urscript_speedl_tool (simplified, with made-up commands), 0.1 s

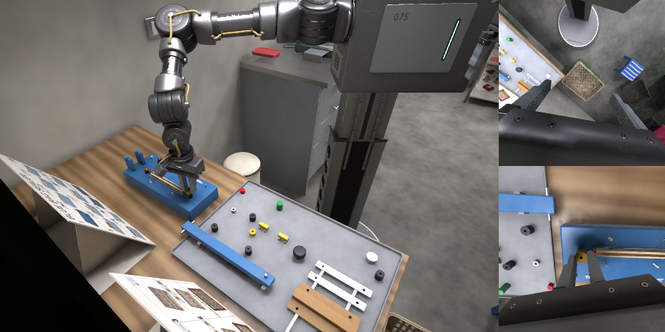R -206 624 652, 0 100 0, -94 0 35, 21. L 536 249 601, 0 100 0, 100 0 -5, 110. Camera 714, -2 64 77, 100 2 0

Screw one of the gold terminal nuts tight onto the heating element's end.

right: speedl(in_tool([0.000, -0.009, 0.000, 0.00, 0.00, 2.17]), a=5)
right: rq_move(255)
left: speedl(in_tool([0.000, 0.000, 0.000, 0.00, 0.00, 0.00]), a=5)
left: rq_move(0)
